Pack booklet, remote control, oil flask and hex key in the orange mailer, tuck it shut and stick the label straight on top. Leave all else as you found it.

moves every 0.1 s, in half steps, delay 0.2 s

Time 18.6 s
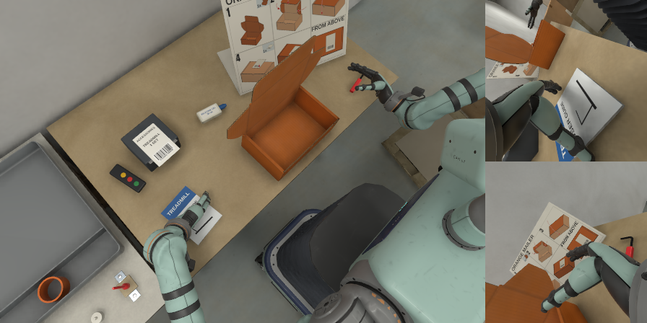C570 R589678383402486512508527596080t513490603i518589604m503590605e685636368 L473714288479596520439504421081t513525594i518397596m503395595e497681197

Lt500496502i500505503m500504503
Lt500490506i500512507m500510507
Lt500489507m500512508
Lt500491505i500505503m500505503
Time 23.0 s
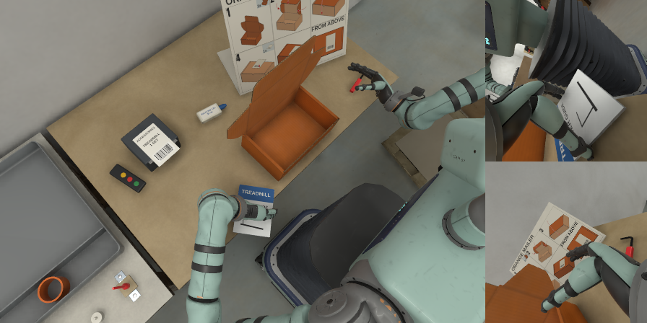C570 R589678383402486512508527596080t513490603i518589604m503590605e685636368 L518713291507596528401504513081t512519599i518407602m503408605e490681213

Lt499502498i500498499m500498498
Lt498503498i500497498m500497498
Lt500506495i500492494m500491493
Lt500506495i500490493m500489492
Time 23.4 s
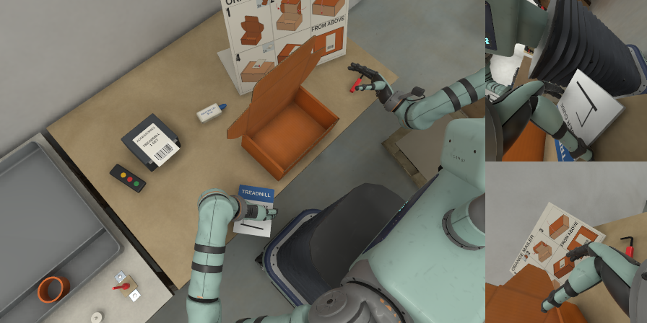C570 R589678383402486512508527596080t513490603i518589604m503590605e685636368 L518713291507596528401504513081t512522598i518404601m503405603e490681213

Lt501503498i500493495m500492494
Lt501500499
L500490500t501499500
L501476502t501499500
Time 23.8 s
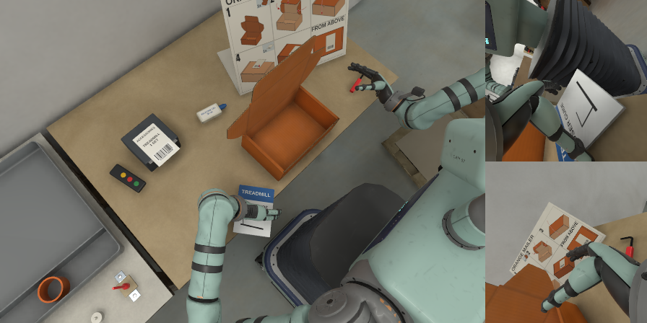C570 R589678383402486512508527596080t513490603i518589604m503590605e685636368 L518713291507596528401504513081t511528593i518395595m503395596e490681213

L501460497501496497500t500495503i500507505m500506504
L501446488503488489500t500490507i500513509m500512508
L497444481508482485500t500490507i500514509m500512508
L497450477510476481500t500492505i500515507m500512506
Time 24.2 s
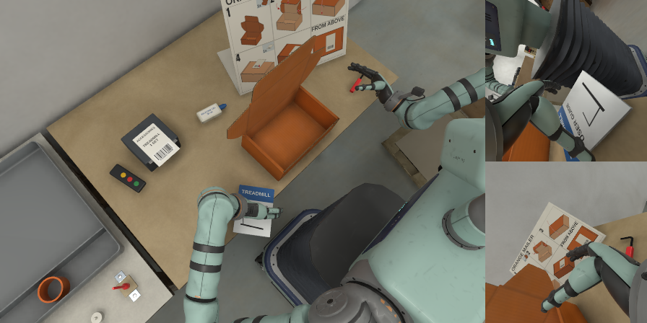C570 R589678383402486512508527596080t513490603i518589604m503590605e685636368 L518708291508595529401504511081t513526594i518396595m503396596e488679213

L496458475508474477500i500515503m500513503
L496460475508474477500t500496502i500512501m500512501
L497462477510474476500t500494503i500510500m500511501e530508447
L497464477511474478500t500490503i500511500m500512500e536510449
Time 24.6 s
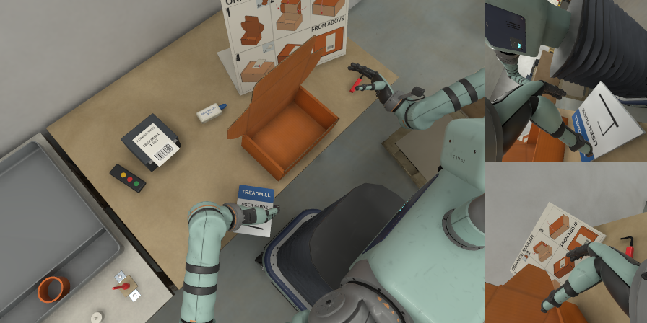C570 R589678383402486512508527596080t513490603i518589604m503590605e685635368 L518696286516591537402520493081t512515601i518418606m503414605e491675199

L497468477509474479500t500488502i500513500m500512500e540510449
L498474476508474477500t500488501i500511500m500512500e546512450
L498484476510472476500t500489500i500505500m500505500e552518454
L497492477511472478500t500491499i500503500m500505500
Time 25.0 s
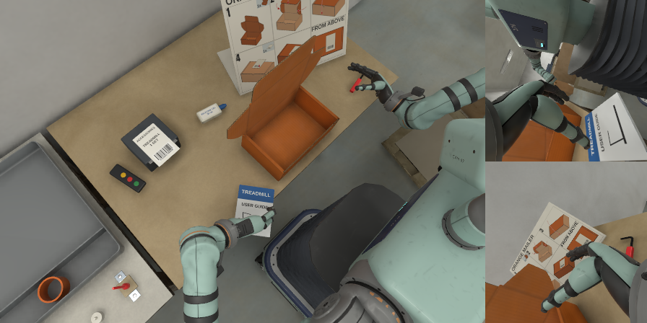C570 R589677383402486512508527596080t513490603i518589604m503590605e685635368 L517690282521586546409534478065t512506605i518430605m503427605e497677191

L497498477509474479500t500490500i500501500m500504500
L498504476508474477500t500490500
L498510476508474477500t500497500i500503500
L498516476509474479500i500501500
